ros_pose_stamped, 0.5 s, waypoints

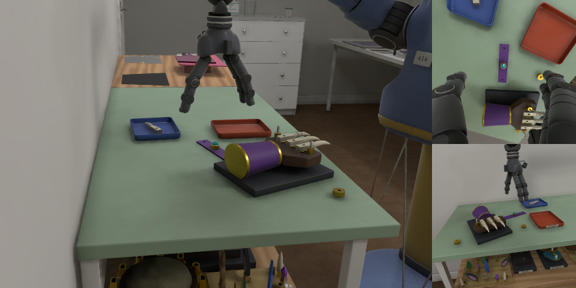R 814 -153 953, -1 0 -100, -100 1 1, 152, tips 0 -90 177, 15 90 178, -15 90 178. Camera 1366 749 1225, -49 -80 -34, -86 51 3
pose: {position: {x: 0.8136, y: -0.1535, z: 0.9531}, orientation: {x: 0.705, y: -0.710, z: -0.002, w: 0.002}}
gripper: {position: 0.1523}
thumb: {thumb_x: 0.0000, thumb_y: -0.0902, thumb_z: 0.1774}
index: {index_x: 0.0152, index_y: 0.0901, index_z: 0.1783}
middle: {middle_x: -0.0152, middle_y: 0.0902, middle_z: 0.1783}

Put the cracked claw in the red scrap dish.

pose: {position: {x: 0.8137, y: -0.1534, z: 0.9531}, orientation: {x: 0.705, y: -0.710, z: -0.002, w: 0.002}}
gripper: {position: 0.1080}
thumb: {thumb_x: 0.0000, thumb_y: -0.0626, thumb_z: 0.1846}
index: {index_x: 0.0152, index_y: 0.0608, index_z: 0.1853}
middle: {middle_x: -0.0152, middle_y: 0.0608, middle_z: 0.1853}
